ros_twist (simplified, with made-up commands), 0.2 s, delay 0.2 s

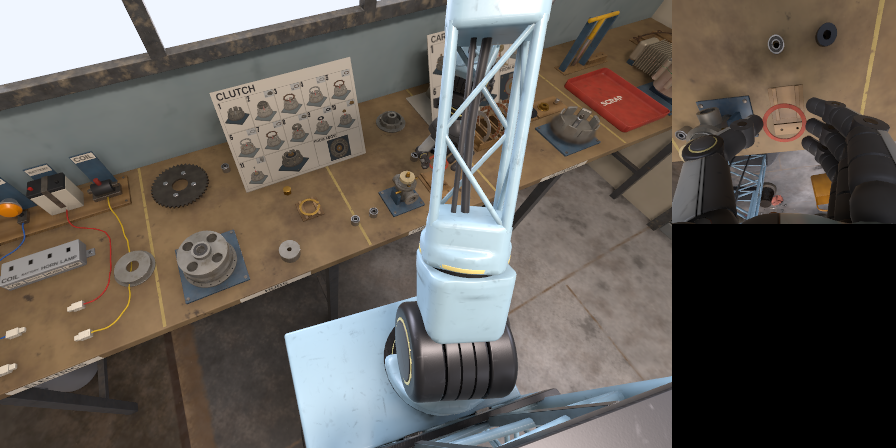R 581 -300 100, 1 0 -100, -3 -100 0, 57, tips 0 -41 176, 30 37 178, 0 40 178, -30 38 178. Camera 7 184 835, 51 -15 -85, -28 -96 0

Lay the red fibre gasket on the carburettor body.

twist: {linear: {x: -0.060, y: 0.178, z: 0.084}, angular: {x: 0.00, y: 0.00, z: 0.00}}
gripper: {position: 0.054}
thumb: {thumb_x: 0.000, thumb_y: 0.000, thumb_z: 0.000}
index: {index_x: 0.000, index_y: 0.000, index_z: 0.000}
middle: {middle_x: 0.000, middle_y: 0.000, middle_z: 0.000}
ring: {ring_x: 0.000, ring_y: 0.009, ring_z: 0.001}
